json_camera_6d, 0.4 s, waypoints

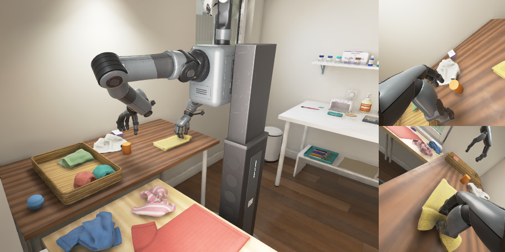R -39 65 1540, -1 93 36, -72 25 -65, 7, tips 17 37 122, 25 61 124, 6 62 124, -14 57 121. L -307 21 1234, -3 93 36, 75 26 -61, 69, tips 17 -4 123, 27 -89 124, 6 -90 124, -16 -90 121. Base. Camera 1378, 2 -93 -36
{"right": {"position": [-0.039, 0.065, 1.540], "rotation": [0.692, 0.264, -0.672, -0.722, 0.246, -0.647], "gripper": 0.007, "thumb": [0.017, 0.037, 0.122], "index": [0.025, 0.061, 0.124], "middle": [0.006, 0.062, 0.124], "ring": [-0.014, 0.057, 0.121]}, "left": {"position": [-0.307, 0.021, 1.234], "rotation": [0.666, -0.252, 0.702, 0.746, 0.258, -0.614], "gripper": 0.069, "thumb": [0.017, -0.004, 0.123], "index": [0.027, -0.089, 0.124], "middle": [0.006, -0.090, 0.124], "ring": [-0.016, -0.090, 0.121]}, "base": [0.000, 0.000, 0.000]}

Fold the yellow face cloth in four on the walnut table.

{"right": {"position": [-0.047, 0.041, 1.522], "rotation": [0.691, 0.263, -0.673, -0.722, 0.293, -0.627], "gripper": 0.000, "thumb": [0.018, 0.046, 0.119], "index": [0.024, 0.055, 0.122], "middle": [0.006, 0.058, 0.123], "ring": [-0.014, 0.058, 0.120]}, "left": {"position": [-0.307, 0.021, 1.234], "rotation": [0.666, -0.252, 0.702, 0.746, 0.258, -0.615], "gripper": 0.070, "thumb": [0.017, -0.004, 0.123], "index": [0.027, -0.090, 0.124], "middle": [0.006, -0.089, 0.124], "ring": [-0.016, -0.090, 0.121]}, "base": [0.000, 0.000, -0.001]}
